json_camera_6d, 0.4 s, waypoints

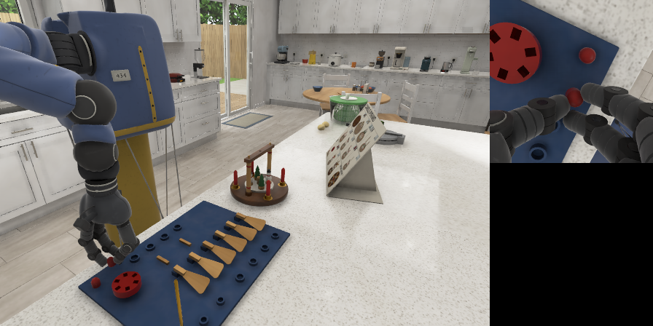R -312 219 659, -6 91 40, -97 -14 18, 1, tips 0 -13 175, 15 19 178, -15 2 175. Base. Camera 530, 0 -91 -42
{"arm": {"position": [-0.312, 0.219, 0.659], "rotation": [-0.218, 0.381, -0.898, -0.974, -0.145, 0.175], "gripper": 0.001, "thumb": [0.000, -0.013, 0.175], "index": [0.015, 0.019, 0.178], "middle": [-0.015, 0.002, 0.175]}, "base": [0.000, 0.000, 0.000]}

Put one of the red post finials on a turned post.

{"arm": {"position": [-0.225, 0.135, 0.727], "rotation": [-0.287, 0.365, -0.886, -0.954, -0.197, 0.228], "gripper": 0.000, "thumb": [0.000, -0.006, 0.172], "index": [0.015, 0.007, 0.174], "middle": [-0.015, 0.002, 0.174]}, "base": [0.000, 0.000, 0.000]}
